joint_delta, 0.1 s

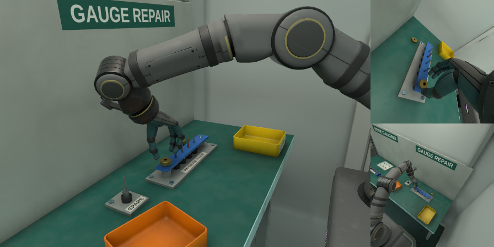R joints -22 51 3 56 -29 100 136, 524 108 873, 0 0 -100, -33 -94 0, 35, tips 12 16 104, 20 63 105, 5 63 105. Torso joints 461. Base. Camera 199 552 1142, 48 -80 -35, -86 -51 -3

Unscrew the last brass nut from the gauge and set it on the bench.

R499522498500510487523501t500500500i500500500m500500500 B500500500
